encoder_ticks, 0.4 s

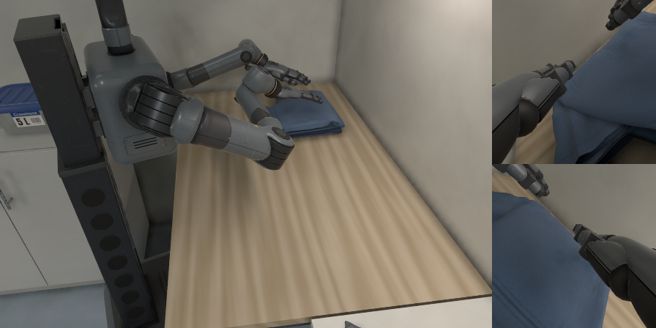R joints 56 21 -70 97 10 -85 84, 591 85 69, 21 0 -98, 98 -2 21, 27, tips 58 103 74, 33 140 100, 6 153 101, -22 144 97. L joints 20 41 -10 102 50 -61 -6, 650 265 66, 19 -10 -98, -86 46 -21, 28, tips 58 -103 74, 33 -142 96, 6 -153 102, -22 -144 97. Torso joints 571. Base. Camera -16 -954 705, 30 75 -58, 92 -40 -4
2688,2287,1255,3153,2164,1076,3008,27,58,103,74,33,140,100,6,153,101,-22,144,97,2277,2509,1929,3209,2622,1350,1984,28,58,-103,74,33,-142,96,6,-153,102,-22,-144,97,571,0,0,2048

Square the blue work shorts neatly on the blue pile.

2622,2387,1229,3378,2127,1023,3009,26,59,103,74,33,141,98,6,152,102,-22,143,98,2144,2568,2026,3337,2746,1328,1898,28,58,-103,75,33,-143,96,6,-153,102,-22,-143,98,572,0,0,2048
